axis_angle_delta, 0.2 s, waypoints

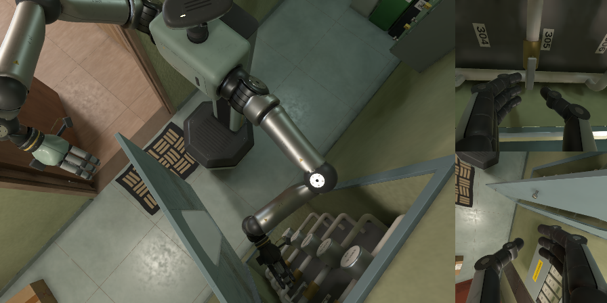R 579 45 1452, -10 59 -80, -34 74 58, 24, tips 0 -22 144, 23 20 146, 0 20 146, -23 20 146. L 452 761 1179, 28 96 5, 0 -6 100, 31, tips 0 25 144, 23 -24 146, 0 -24 146, -23 -24 146. Camera 409 425 2250, -16 -13 -98, -65 76 1

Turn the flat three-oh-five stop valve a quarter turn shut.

right position: -0.1 -0.1 0.0; rotation: -0.77 -0.12 0.62 0.2; gripper: 2.4; thumb: 0.0 0.0 0.0; index: 0.0 0.0 0.0; middle: 0.0 0.0 0.0; ring: 0.0 0.0 0.0
left position: 0.9 3.2 0.2; rotation: 0.84 -0.21 -0.50 2.0; gripper: 3.0; thumb: 0.0 0.0 0.1; index: 0.0 0.1 0.0; middle: 0.0 0.1 0.0; ring: 0.0 0.0 0.0
